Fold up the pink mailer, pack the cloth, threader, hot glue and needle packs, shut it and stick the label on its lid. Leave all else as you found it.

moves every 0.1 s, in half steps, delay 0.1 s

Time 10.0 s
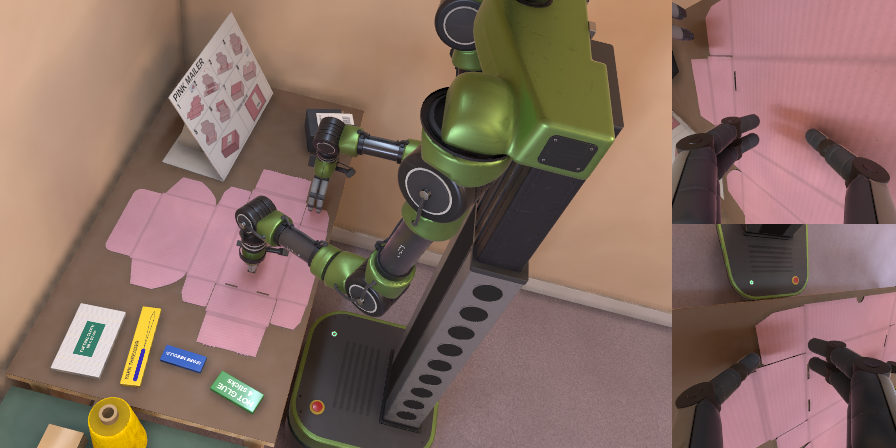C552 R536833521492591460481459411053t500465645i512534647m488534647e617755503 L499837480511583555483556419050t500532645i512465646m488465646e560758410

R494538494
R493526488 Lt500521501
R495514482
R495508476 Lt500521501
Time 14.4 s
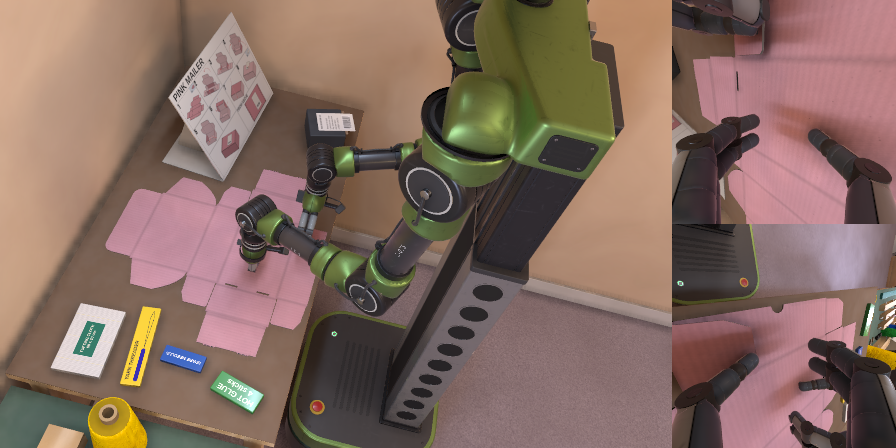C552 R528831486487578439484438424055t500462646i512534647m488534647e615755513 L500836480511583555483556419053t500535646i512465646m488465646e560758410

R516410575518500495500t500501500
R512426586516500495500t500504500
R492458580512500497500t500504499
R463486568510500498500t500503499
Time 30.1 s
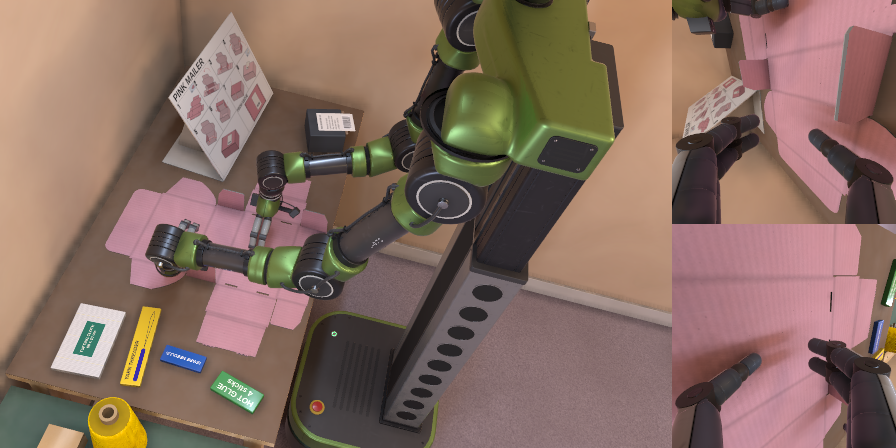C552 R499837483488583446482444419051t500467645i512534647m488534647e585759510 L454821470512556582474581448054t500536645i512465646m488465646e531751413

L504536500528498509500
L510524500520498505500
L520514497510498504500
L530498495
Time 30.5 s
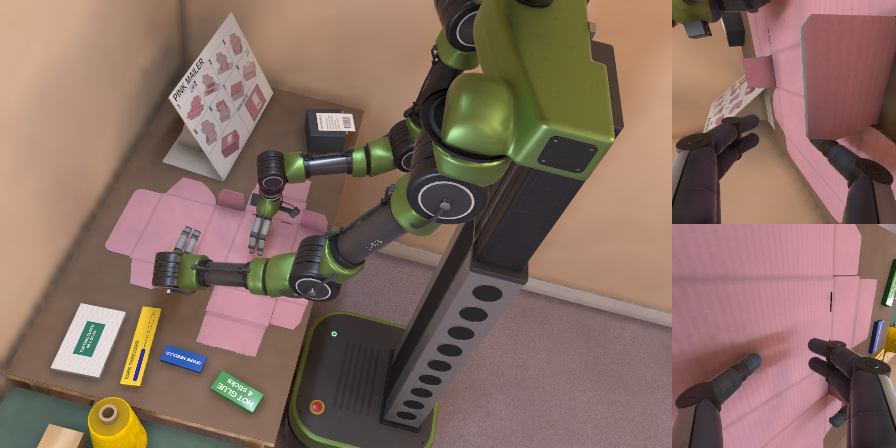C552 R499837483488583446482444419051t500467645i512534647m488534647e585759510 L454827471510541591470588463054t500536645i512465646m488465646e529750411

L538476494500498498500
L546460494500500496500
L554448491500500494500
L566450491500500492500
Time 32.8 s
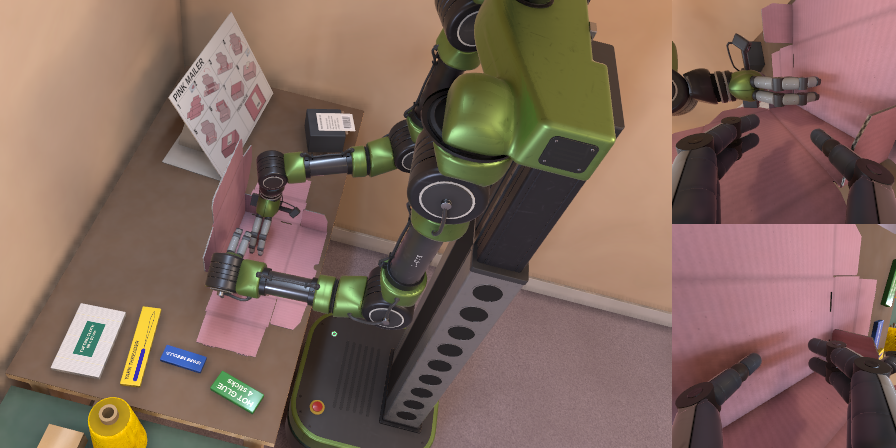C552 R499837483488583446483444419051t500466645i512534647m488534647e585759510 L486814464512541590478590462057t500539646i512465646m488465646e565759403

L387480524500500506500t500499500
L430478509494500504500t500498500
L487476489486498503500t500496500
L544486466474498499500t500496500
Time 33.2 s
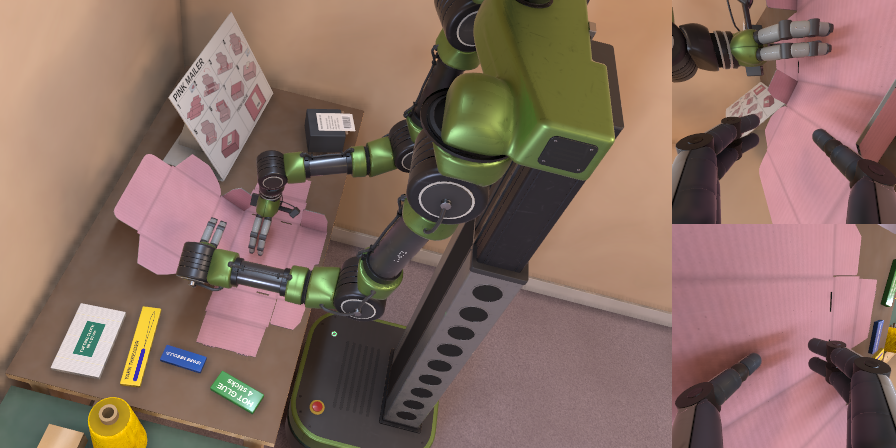C552 R499837483488583446482444419051t500467645i512534647m488534647e585759510 L470810467511541591475590463058t500540646i512465646m488465646e551757406

L578502450466498498500
Rt500469500 L593524439460498498500
L595538433460498498500
L595548431460498498500
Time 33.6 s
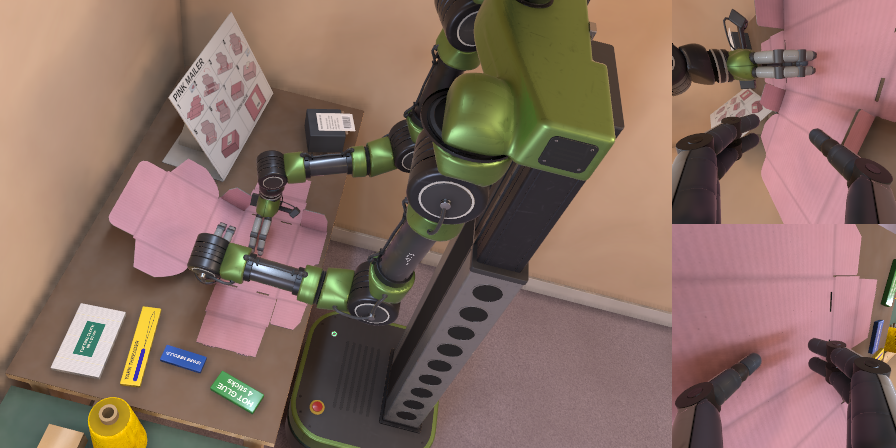C552 R499837483488583446483444419051t500467645i512534647m488534647e585759510 L479809460511555583476582449054t500536646i512465646m488465646e561758404

L595550429462498496500
L597550429462496496500
L597548429462496496500
L597548429460496498500
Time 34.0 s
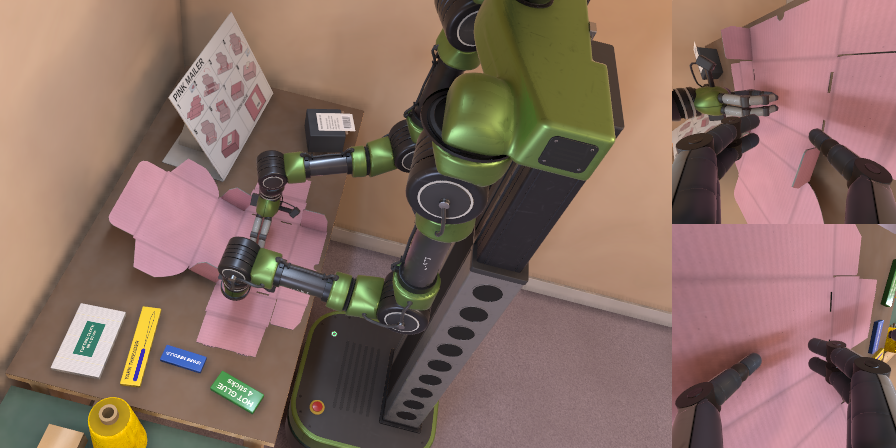C552 R499837483488583446483444419051t500467645i512534647m488534647e585759510 L492816450510569571478571434054t500536646i512465646m488465646e575758401

L593548431460496498500
L585550438462496500500
L571552446466496500500
L550550461472498501500
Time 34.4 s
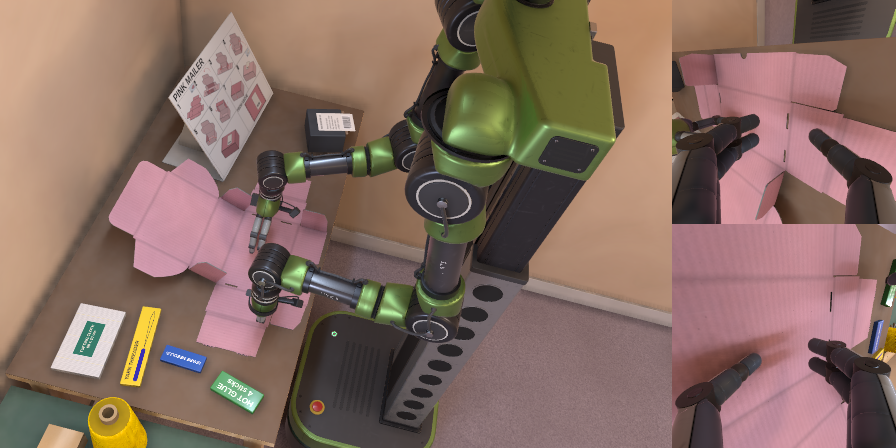C552 R499837483488583446483444419051t500467645i512534647m488534647e585759510 L510825437509584553481554418054t500536646i512465646m488465646e589756396

L529548477478498501500
L513550489484500501500
L504550498
L500544504
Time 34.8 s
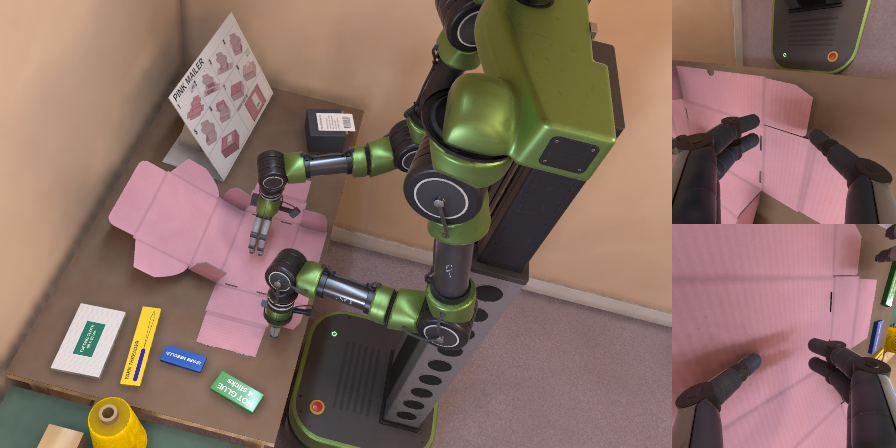C552 R499837483488583446483444419051t500466645i512534647m488534647e585759510 L516832431508590542481543412054t500536646i512465646m488465646e593755393

L498532510
L501518516
L503510524
L505508528
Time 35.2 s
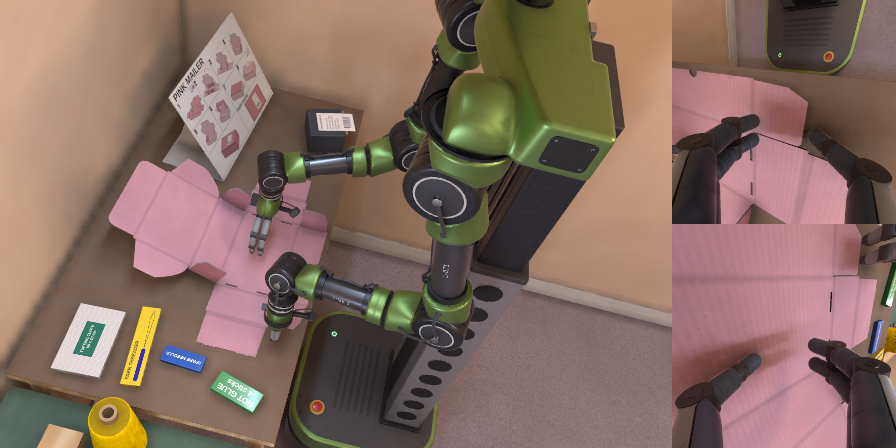C552 R499837483488583446483444419051t500466645i512534647m488534647e585758510 L517838432508592539481540410053t500535645i512465646m488465646e591755393

L505506528
L503496522
L501484516
L501460518
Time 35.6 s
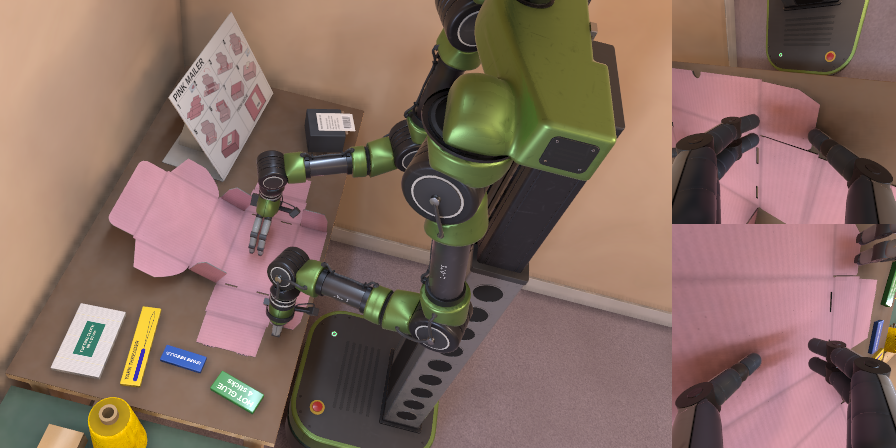C552 R499837483488583446483444419051t500466645i512534647m488534647e585759510 L517838435508592538481539410054t500536645i512465646m488465646e589756392

L503436524
L506422538
L508422550t500495500
L506432540
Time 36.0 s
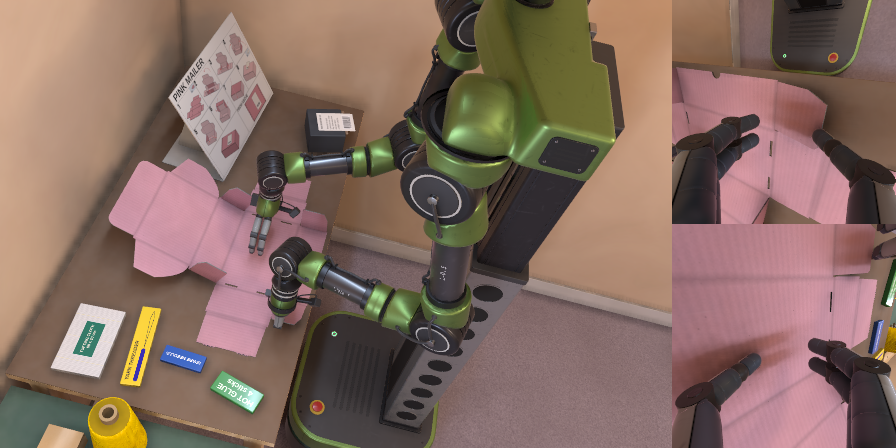C552 R499837483488583446483444419051t500466645i512534647m488534647e585759510 L518830438508592539481540410058t500541646i512465646m488465646e590755390

L501448518t500492499
L491488472
L483530433t500499499
L482580425t500501500
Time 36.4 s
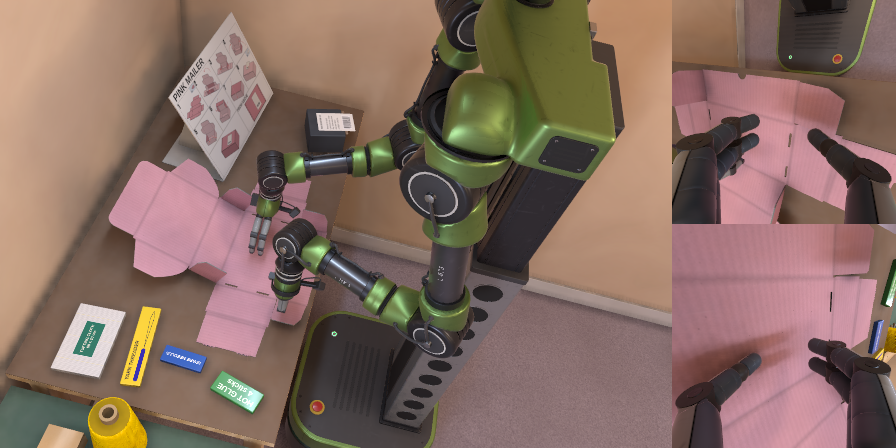C552 R499837483488583446483444419051t500467645i512534647m488534647e585759510 L519821441508592539481540410052t500534645i512465646m488465646e589755389

L487606445
L498592494
Rt500470500 L506554536500500500500t500501500
L509498554504500500500
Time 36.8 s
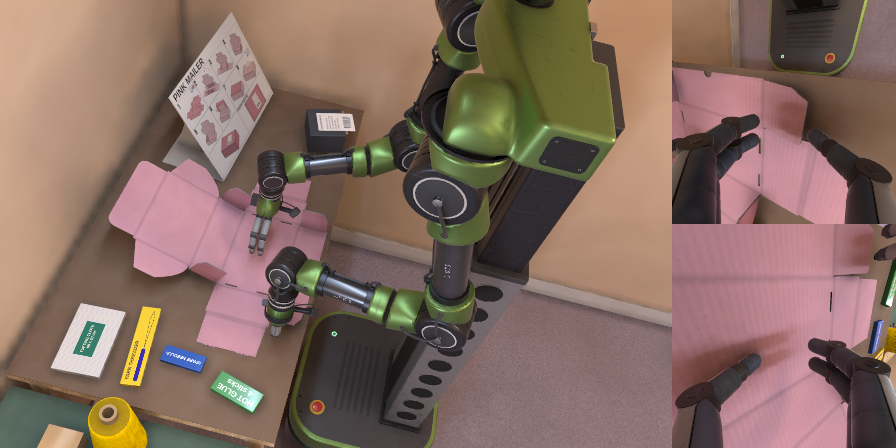C552 R499837483488583446483444419051t500466645i512534647m488534647e585759510 L517835432509591540481541411053t500535645i512465646m488465646e592755393

L509454554510500498500
L509430558516500497500
L511426568518500495500
L516442583520500495500
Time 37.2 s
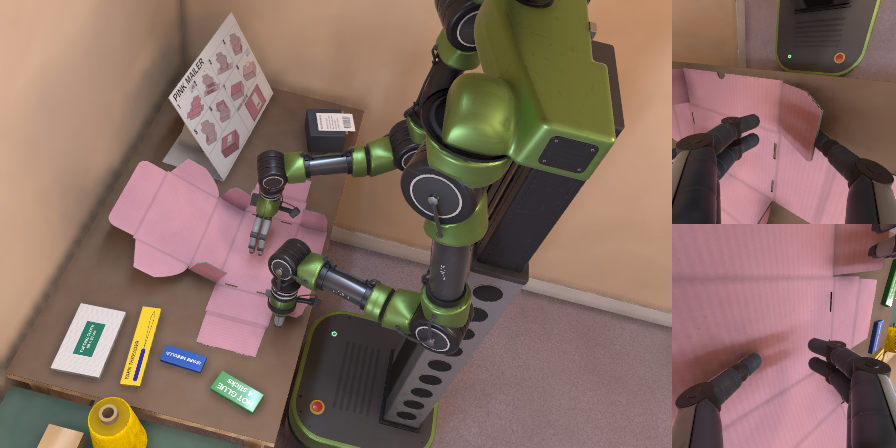C552 R499837483488583446483444419051t500466645i512534647m488534647e585759510 L518831440509590544482544412054t500536645i512465646m488465646e590755391

L517462593520500495500
L519492599522500495500
L517518597522500495500t500498500
L514546587522500495500
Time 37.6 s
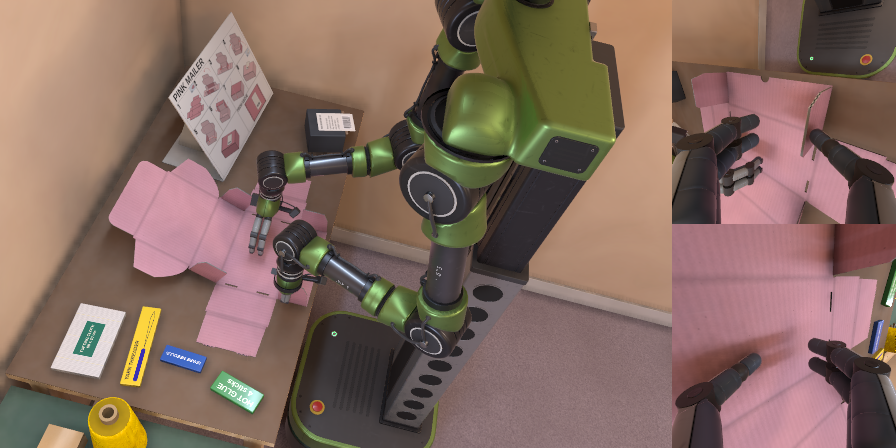C552 R499837483488583446483444419051t500466645i512534647m488534647e585759510 L521824454510584553483554417055t500537645i512465646m488465646e587756389

L512562572520500495500
L508560548516500495500
L505546528t500498500
Lt500499501
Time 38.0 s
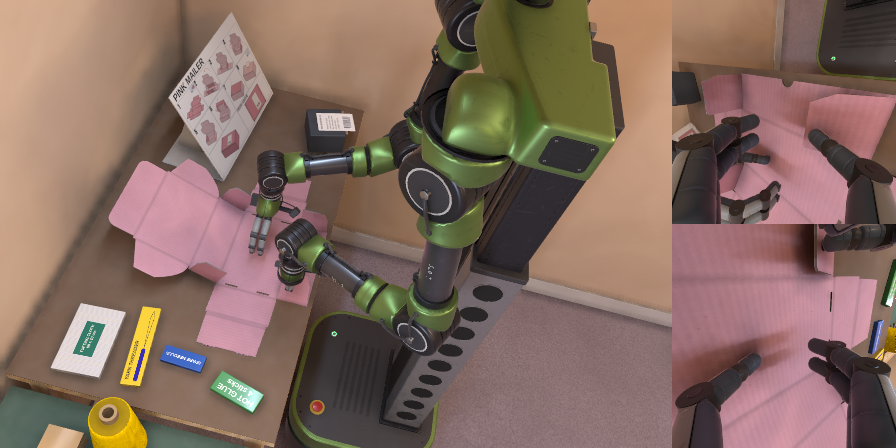C552 R499837483488583446483444419051t500467645i512534647m488534647e585759510 L524831466513578561484563424053t500535645i512465646m488465646e582757391

L498512506
Lt500502501
Lt500503501
Lt500505501
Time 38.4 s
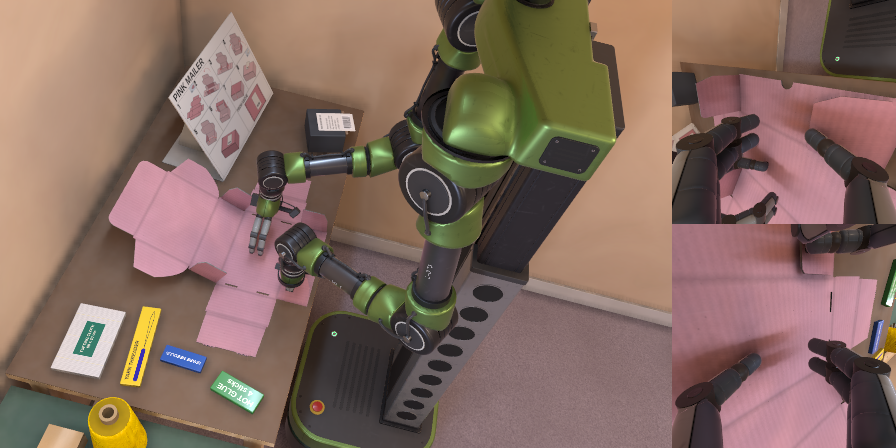C552 R499837483488583446483444419051t500466645i512534647m488534647e585759510 L524834467513577563485564425049t500532645i512465646m488465646e581757391

hold
Lt500506501
Lt500507501
L498490498498500500500
L496458490494500500500t500508501
L493428472488500503500t500508501
L488406455484500503500t500504500
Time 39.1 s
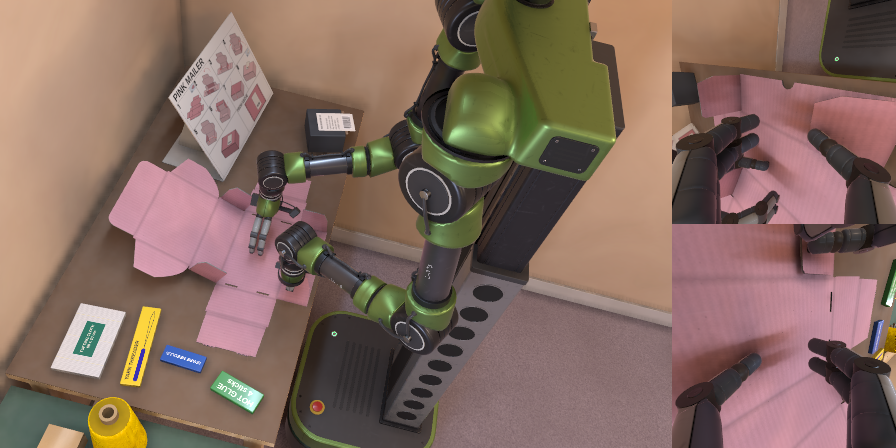C552 R499837483488583446483444419051t500467645i512534647m488534647e585759510 L524832467513578562485563424054t500537646i512465646m488465646e582757391

L485406435482500503500
L480418417482500503500t500497499
L488438424490500500500t500496499
L507464448504500498500t500496499
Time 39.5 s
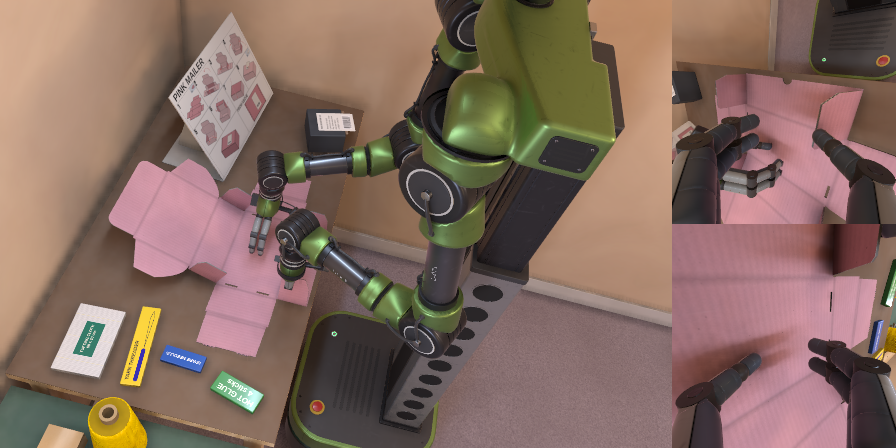C552 R499837483488583446483444419051t500467645i512534647m488534647e585759510 L522818458511583555483556419057t500540646i512465646m488465646e586756389

L529486475520500493500
L548500492534502490500t500499500
L556510499543500488500
L560518503547500488500
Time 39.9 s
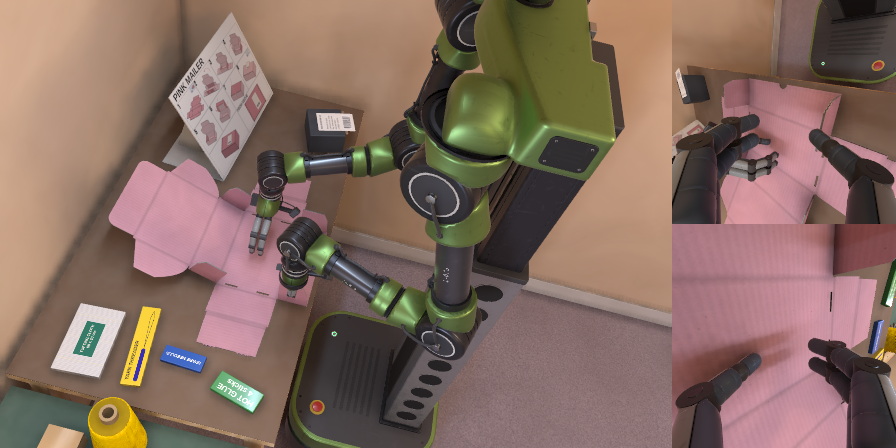C552 R499837483488583446483444419051t500467645i512534647m488534647e585759510 L524814451513580558484559421054t500536645i512465646m488465646e594754387

L556530505549498488500
L550544506550498490500
L538554508548498490500
L525556511546498492500
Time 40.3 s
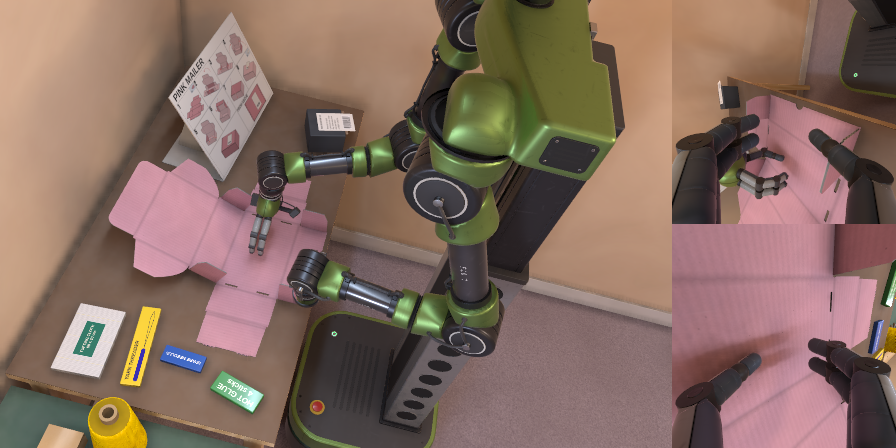C552 R499837483488583446483444419051t500467645i512534647m488534647e585759510 L535817452518559579489581442054t500536645i512465646m488465646e605750389

L513552511538498494500
L500542510530498497500
L490528508520498499500
L478516507512500499500
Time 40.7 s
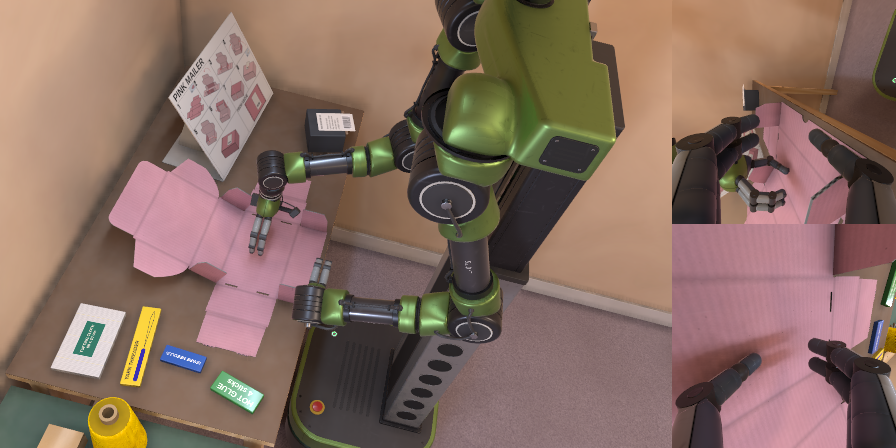C552 R499837483488583446483444419051t500467645i512534647m488534647e585759510 L539825454519539590493592462054t500536645i512465646m488465646e605751396

L468500508506496496500
L460486508505492484500
L454474506505486472500
L446466507506484464500
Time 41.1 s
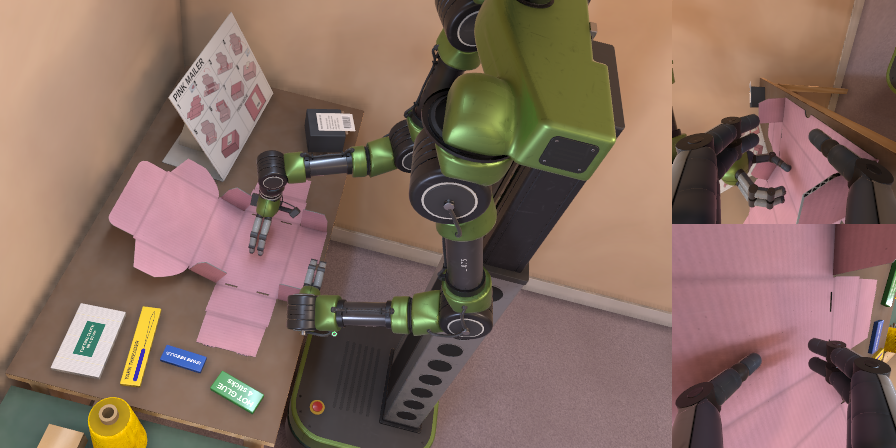C552 R499837483488583446483444419051t500467645i512534647m488534647e585759510 L535826455518533593496594467054t500536645i512465646m488465646e601753398

L440464507508482462500
L434466507508482460500
L432470507508482460500
L430474507508482460500
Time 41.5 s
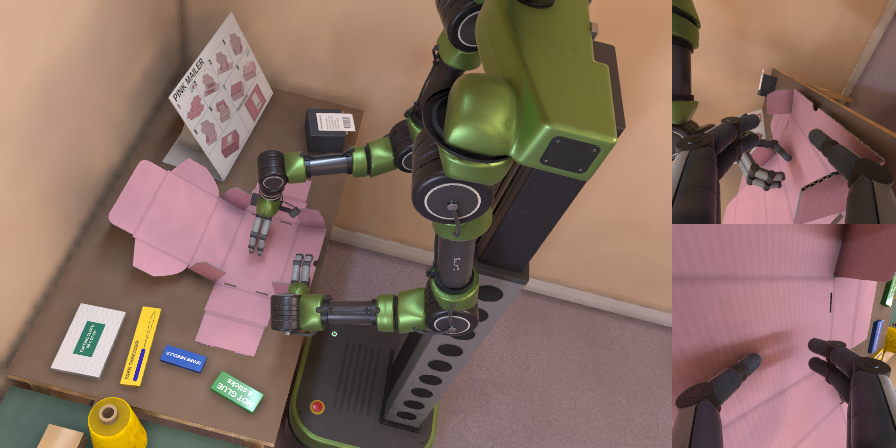C552 R499837483487583446483444419051t500466645i512534647m488534647e585759510 L529821455515527595516594471054t500536645i512465646m488465646e594755400

L430480505510482459500t500499501
L428486506510480459500
L426492506510480459500
L426496506510482459500
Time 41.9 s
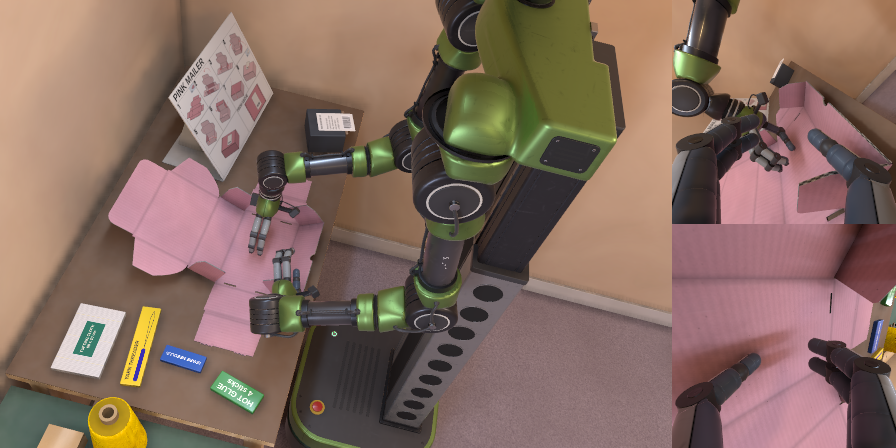C552 R499837483487583446483444419051t500466645i512534647m488534647e585759510 L518816456509519598544587479052t500535646i512465646m488465646e584757402

L426502508510482459500t500502500
L428508506510482461500
L430516505510480461500t500504500
L432522505510480461500
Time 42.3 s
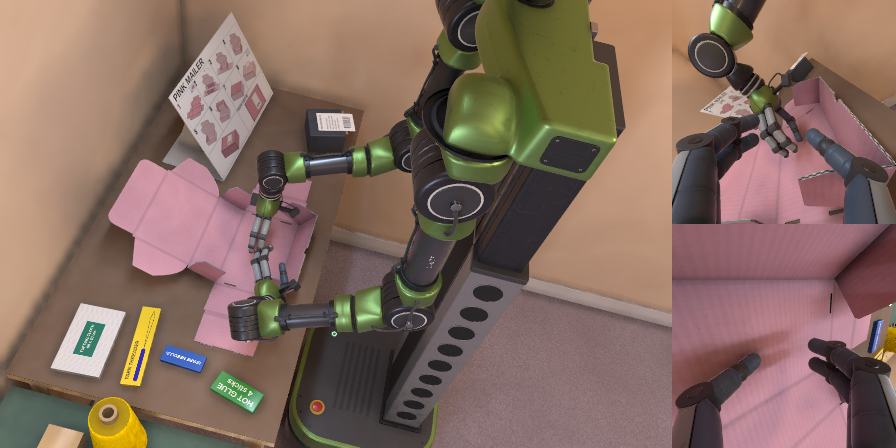C552 R499837483487583446483444419051t500466645i512534647m488534647e585758510 L509815457503514599563577487050t500533646i512465646m488465646e573759403

L436528505510480461500t500506500
L440532503510480461500
L450532502510482467500t500507499
L462530502509486474500t500508499
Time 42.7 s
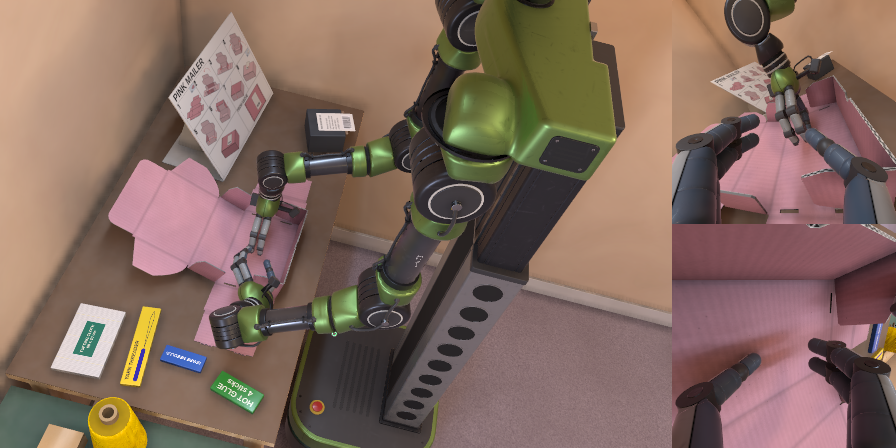C552 R499837483487583446483444419051t500466645i512534647m488534647e585758510 L498816457495510599579561498050t500532646i512465646m488465646e561758403

L476528501507490482500t500509499
L488524501t500509500
L498520502t500510500
L502518502
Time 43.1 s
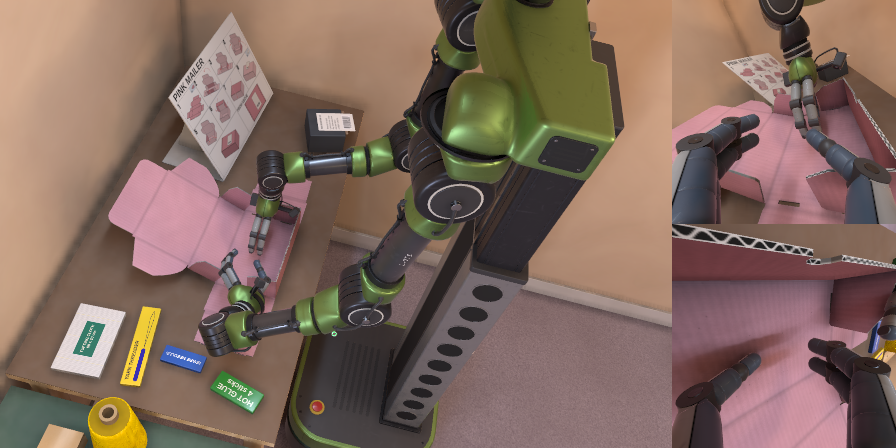C552 R499837483488583446483444419051t500466645i512534647m488534647e585759510 L491819457489508599588547506051t500533645i512465646m488465646e552757402

hold
Lt500509501
Lt500510501
hold
R506522500 Lt500500501i500504500m500504500
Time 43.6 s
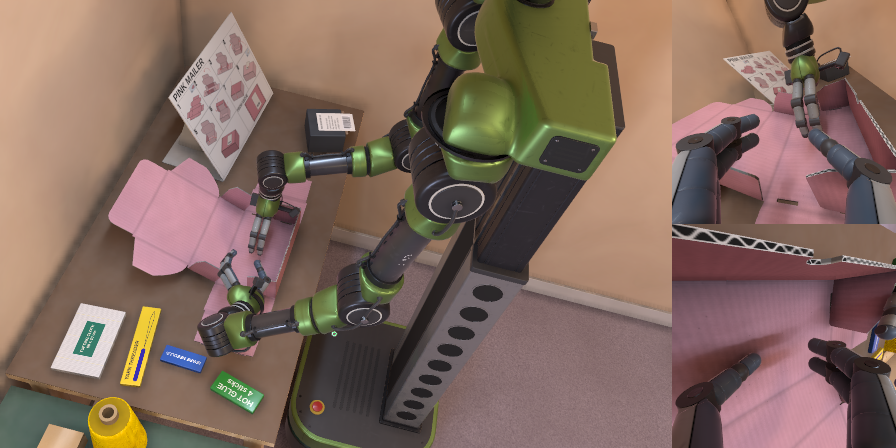C552 R499837483487583446483444419051t500466645i512534647m488534647e585759510 L491819457488509599589544507054t500536646i512465646m488465646e552757402

R506508500 Lt500491500i500510500m500510500
R506490502 L506518502t500493498i500506499m500506499
R506470502 L504516504t500483495i500514497m500514497
R502456506496500498500 Lt500475490i500520494m500520494
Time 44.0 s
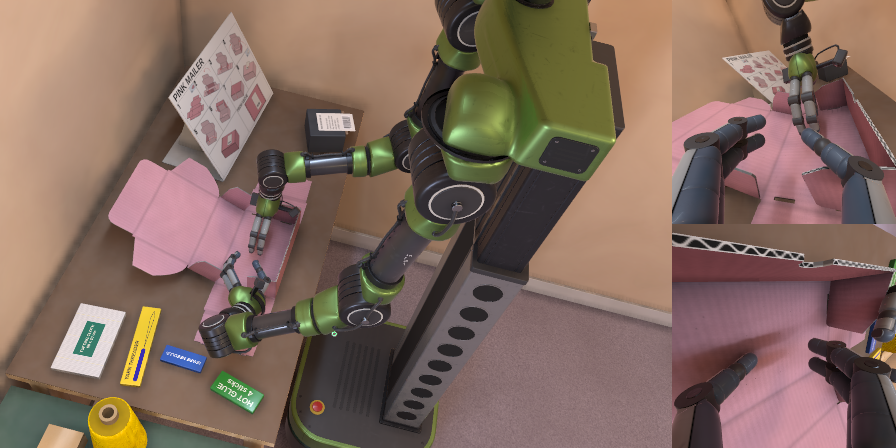C552 R499835483488583445483444419059t500458646i512534647m488534647e585759510 L492820457488509599590544507037t500526645i512473646m488473646e552757402

R485456517488498503500t500484498 L504514506t500478492i500519495m500519495
R461458530482496509500t500505500 Lt500512505i500494503m500494503
R438458547473496515500t500521501 L506502504
R421454556467494520500t500523501 Lt500518506
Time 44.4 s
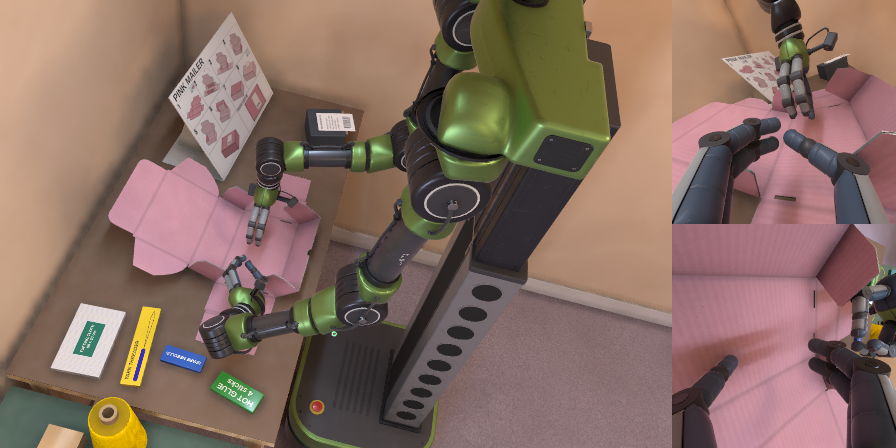C552 R496828486487579440485439422074t500443645i512534647m488534647e586759511 L492822458488507599588546507013t500514642i512484644m488484644e552758402

R407448557463494522500t500516500
R397446555463494524500t500508499 Lt500503500
R397448561465494526500 Lt500502501
R403456571467496526500
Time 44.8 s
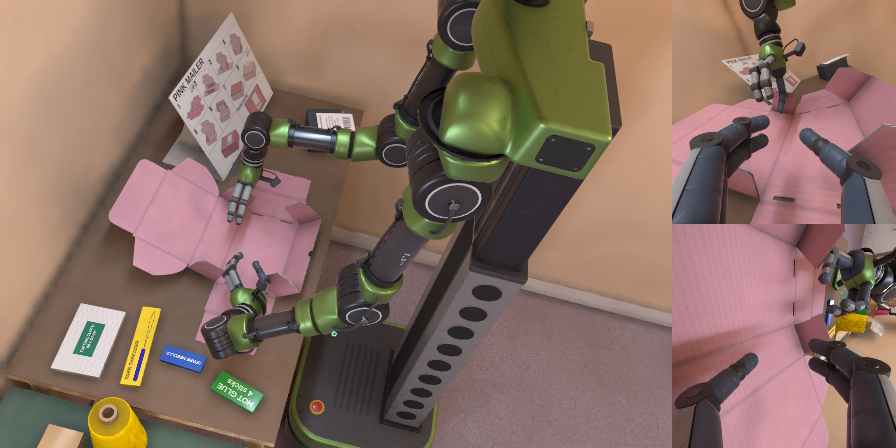C552 R481820494481564425495423436054t500463646i512534647m488534647e577758513 L492822457488507599588547508033t500526645i512476647m488476647e552757402

R426480578469498526500
R452506576471502521500 Lt500499500
R477524561475504519500 L504500500
R492530542481504515500
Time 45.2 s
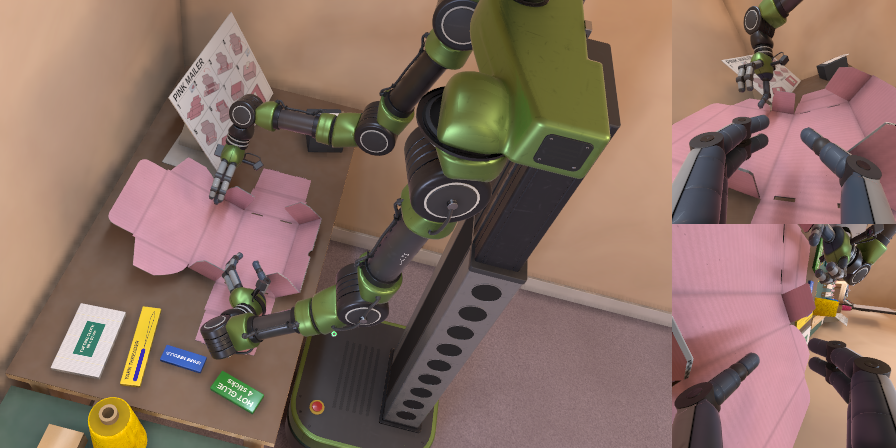C552 R468817505475547415507413450053t500464645i512534647m488534647e565755518 L492822458488507599588547508034t500527646i512476647m488476647e552757402

R509526522
R520516505
R536500494500502500500
R547482488500502496500
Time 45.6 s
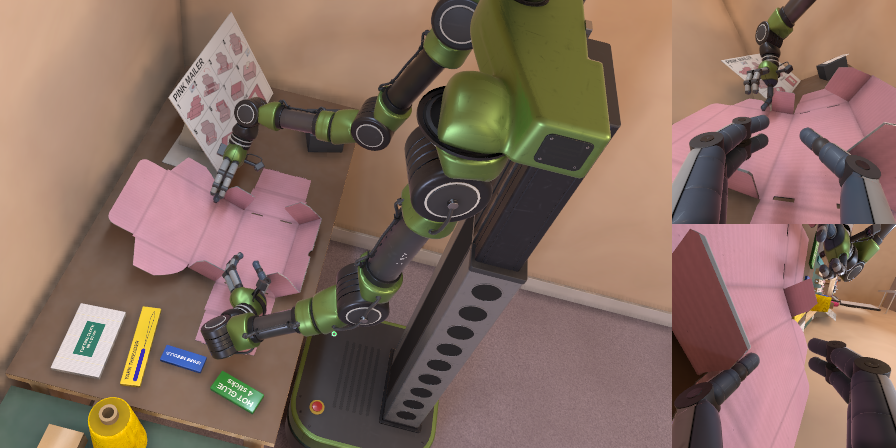C552 R469820509472540413511411456053t500464645i512534647m488534647e563754521 L492822458488507599588547508033t500526646i512476647m488476647e553757402

R559472485500500494500
R569470483498500494500
R575476480498500494500
R579486478498500494500
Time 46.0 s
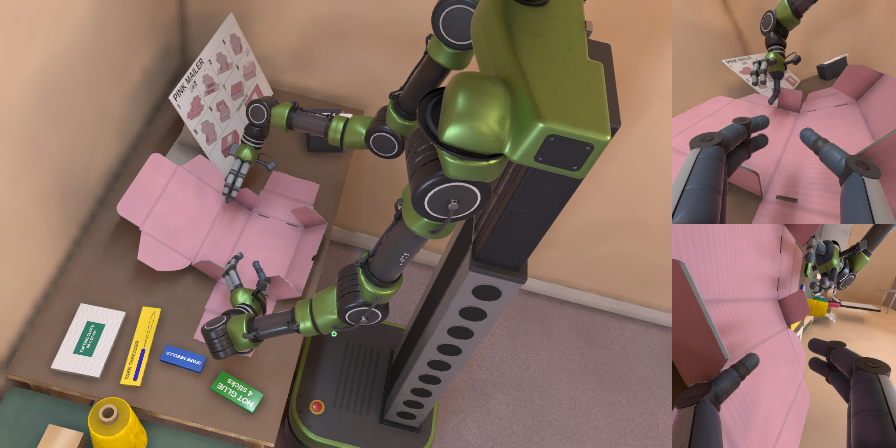C552 R478817507472540413508411456053t500464645i512534647m488534647e572757518 L492822457488507599588547508033t500526646i512476647m488476647e552757402

R577498478498500494500
R573508480498500494500
R561514485498500494500
R547516488
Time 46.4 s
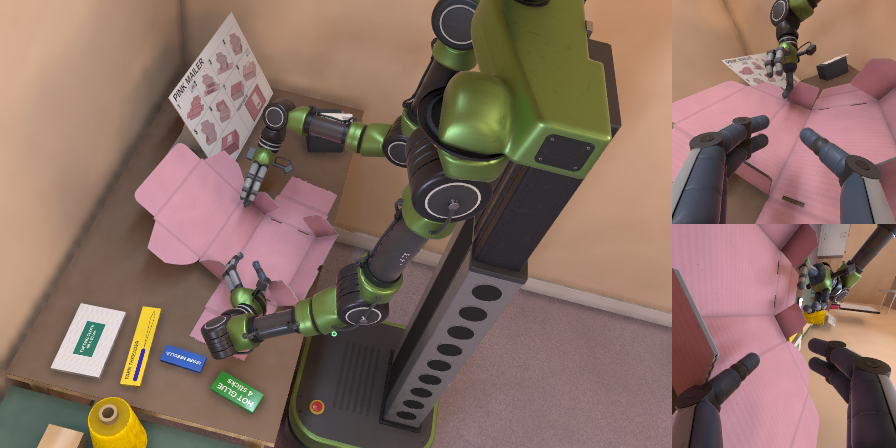C552 R490816504473541413505410456053t500465645i512534647m488534647e583758514 L492822457488507599588547508033t500526646i512476647m488476647e552757402

R530510493498500496500t500500501
R516506495
hold
hold
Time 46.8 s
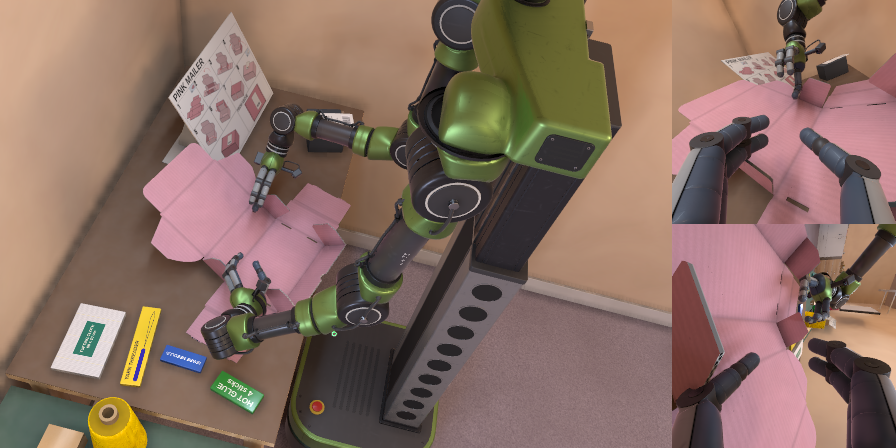C552 R495818502474541412503410457053t500464646i512534647m488534647e588759512 L492822458488507599588547508033t500526646i512476647m488476647e552757402

hold
Rt500500499
hold
L504498500
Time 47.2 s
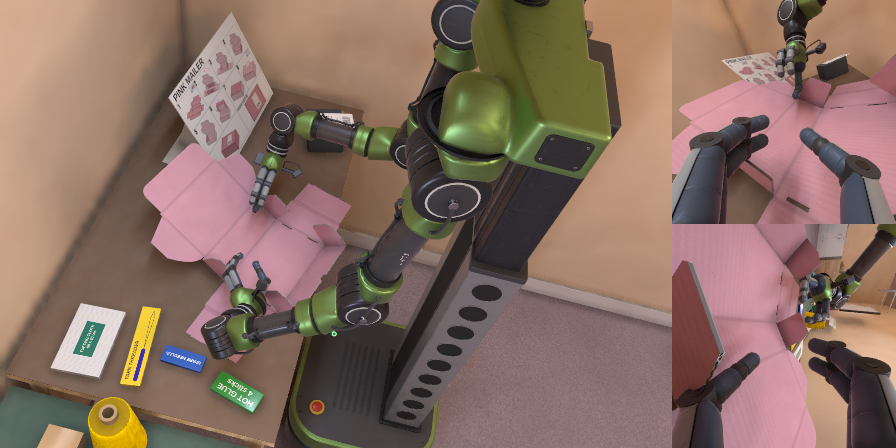C552 R495818502474541412503410457053t500465646i512534647m488534647e588759512 L492822458488507599588547508033t500526646i512476647m488476647e552757402

R504500498
hold
hold
hold
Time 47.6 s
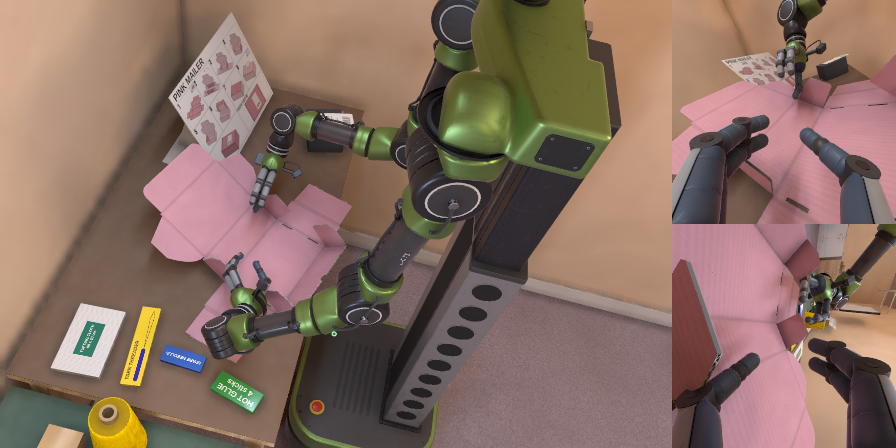C552 R495818502474541412503410457053t500465645i512534647m488534647e588759512 L493822458488507599588547508033t500526646i512476647m488476647e553757402

R502498500
hold
R502496500 L502498500t500503500i500496500m500496500
R496488502 L500488502t500509500i500490500m500490500
R492478504 L496478504
R490478500502500498500 L494478504496506506500
R492486492506500496500 L492484504493512514500
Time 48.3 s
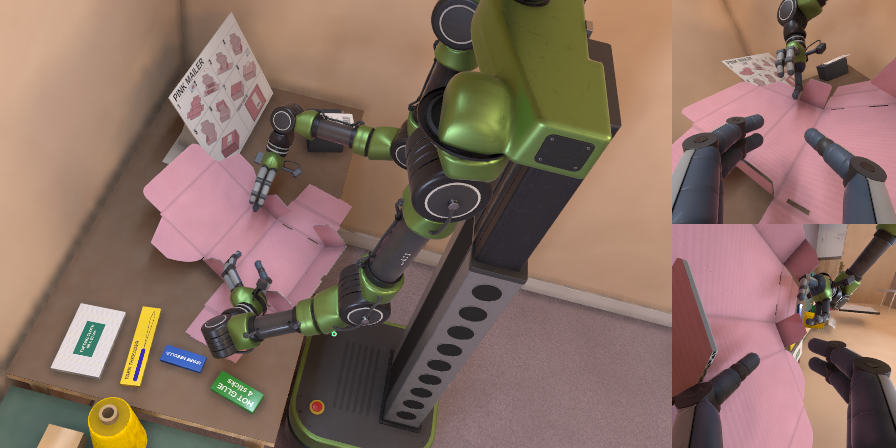C552 R495817502474540412503410457053t500465645i512534647m488534647e588759512 L492821458488507599588547508048t500533646i512468647m488468647e554758403

R495494482510502494500 L490492506487520525500
R499498476512504491500 L490494506483524531500
R504498468513506489500 L490496506482528535500
R510500463515506489500 L494498504480530537500
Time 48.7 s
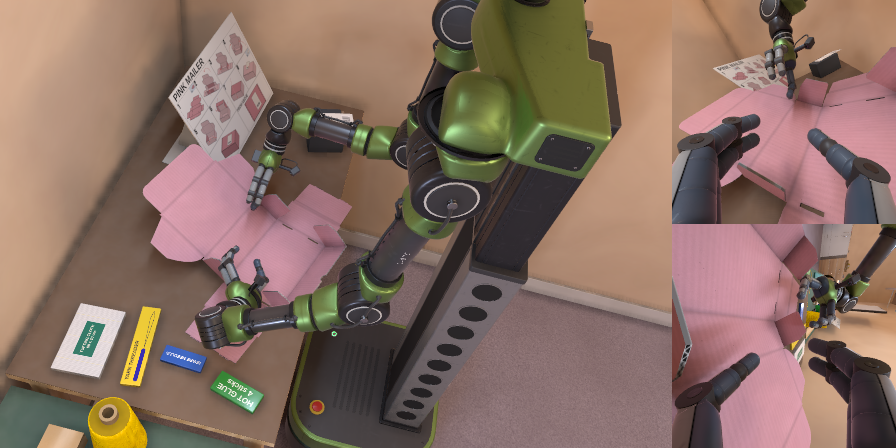C552 R493815501475544414501411454053t500465645i512534647m488534647e588759512 L491819459494511599584554500052t500535646i512466647m488466647e553757403

R516502461517508487500 L496500502480530537500
R522506461517508487500 L500504502480532537500
R530514460517510485500 L504508500480532537500
R534520462517510487500 L506510498480532537500
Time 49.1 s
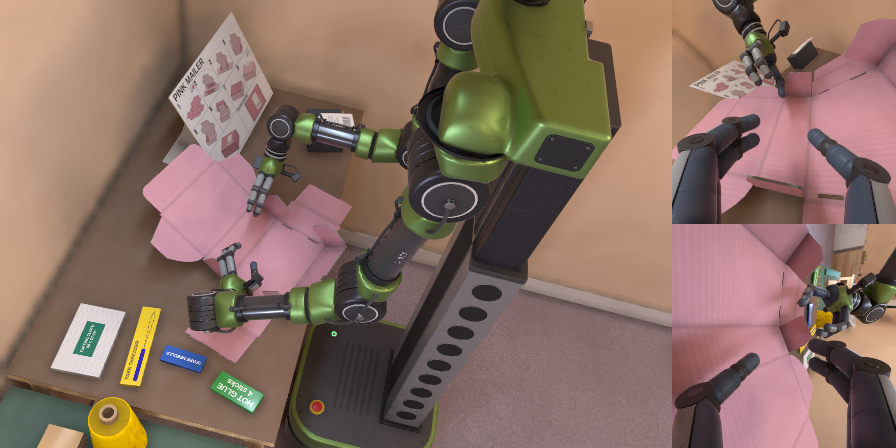C552 R495816495475554420492416446053t500465645i512534647m488534647e591759511 L490819459508523597568570478052t500535646i512466647m488466647e552757404

R538526466517512487500 L510514496480532535500
R541532470517512487500 L512516495480532535500
R543536474517514489500 L516518495480534535500
R545538476517514489500 L518520497482534535500
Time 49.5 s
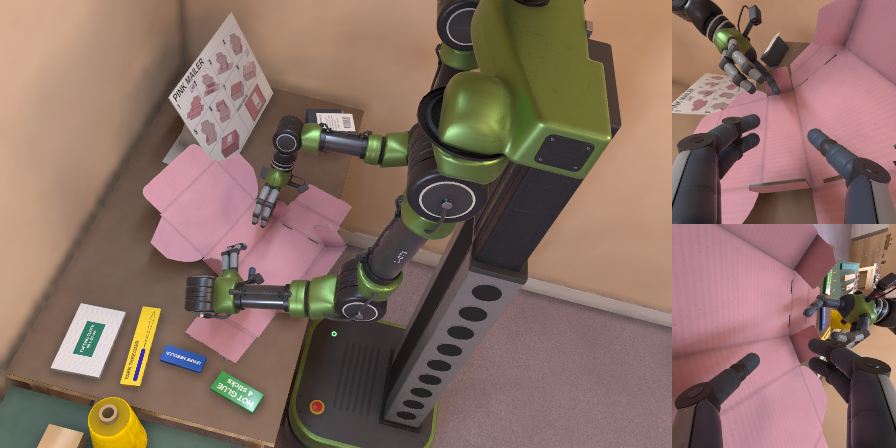C552 R500820489474563427482423439053t500465645i512534647m488534647e597759510 L492822459519536591548578459052t500535646i512466647m488466647e553757405

R545540472517514489500 L518520497482534535500
R542538466515514489500 L518520497482534535500
R538532458515514489500 L518520497480534535500
R534526454516514491500 L520518497480534533500
